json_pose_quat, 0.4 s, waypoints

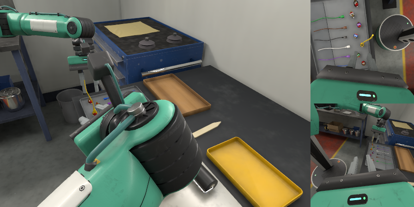R 559 138 244, -62 67 -40, 62 73 27, 26. L 411 473 93, 12 -33 -94, -96 -28 -3, 31. Camera 695 -151 483, -6 82 -57, 100 9 2
{"right": {"position": [0.559, 0.138, 0.244], "rotation": [0.462, -0.219, -0.808, -0.291], "gripper": 0.026}, "left": {"position": [0.411, 0.473, 0.093], "rotation": [0.096, 0.784, -0.594, 0.151], "gripper": 0.031}}

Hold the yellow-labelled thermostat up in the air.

{"right": {"position": [0.554, 0.148, 0.246], "rotation": [0.496, -0.232, -0.777, -0.310]}, "left": {"position": [0.415, 0.462, 0.065], "rotation": [0.100, 0.826, -0.532, 0.160]}}
